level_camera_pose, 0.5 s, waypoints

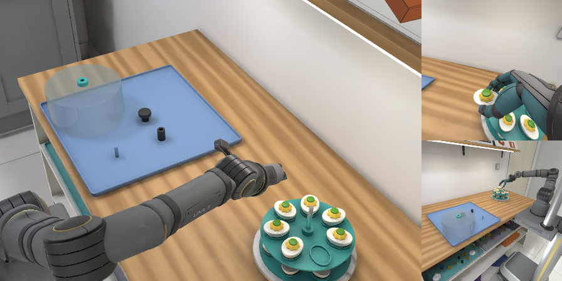R 107 841 881, -18 82 55, 95 0 31, 33, tips 12 15 104, 20 60 106, 5 61 105. Base. Camera 1021, 0 64 77, 100 0 0
R527710470482582555595500531033t500500500i500500500m500500500 B500500500

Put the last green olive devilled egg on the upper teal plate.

R548717445484582555596500528030t500502500i500499499m500499500
